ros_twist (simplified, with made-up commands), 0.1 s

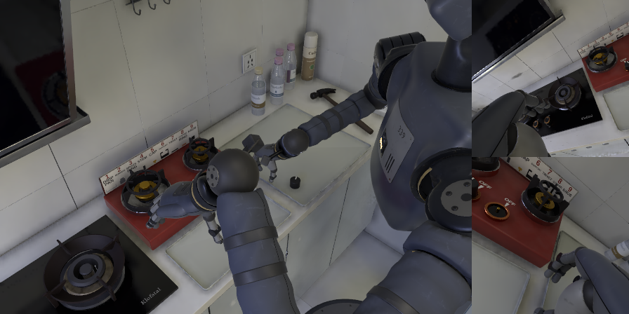R 364 -335 97, 1 0 -100, 70 -71 0, 45, tips 15 17 125, 24 77 125, 7 77 125, -10 40 66, -21 39 59. L 494 150 435, 0 0 -100, -91 41 0, 96, tips 15 12 123, 21 -106 124, 4 -106 125, -13 -107 122, -28 -104 102. Base. Camera 357 603 1026, 8 -73 -67, -100 -8 -3

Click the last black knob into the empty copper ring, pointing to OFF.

right_twist: {linear: {x: -0.172, y: -0.076, z: -0.043}, angular: {x: 0.05, y: -0.05, z: -0.67}}
right_gripper: {position: 0.045}
right_thumb: {thumb_x: 0.000, thumb_y: 0.000, thumb_z: 0.000}
right_index: {index_x: 0.000, index_y: 0.000, index_z: 0.000}
right_middle: {middle_x: 0.000, middle_y: 0.000, middle_z: 0.000}
right_ring: {ring_x: 0.000, ring_y: 0.000, ring_z: 0.000}
right_little: {little_x: 0.000, little_y: 0.000, little_z: 0.000}
left_twist: {linear: {x: 0.000, y: 0.000, z: 0.000}, angular: {x: 0.00, y: 0.00, z: 0.00}}
left_gripper: {position: 0.096}
left_thumb: {thumb_x: 0.000, thumb_y: 0.000, thumb_z: 0.000}
left_index: {index_x: 0.000, index_y: 0.000, index_z: 0.000}
left_middle: {middle_x: 0.000, middle_y: 0.000, middle_z: 0.000}
left_ring: {ring_x: 0.000, ring_y: 0.000, ring_z: 0.000}
left_little: {little_x: 0.000, little_y: 0.000, little_z: 0.000}
cmd_vel: {linear: {x: 0.000, y: 0.000}, angular: {z: 0.00}}
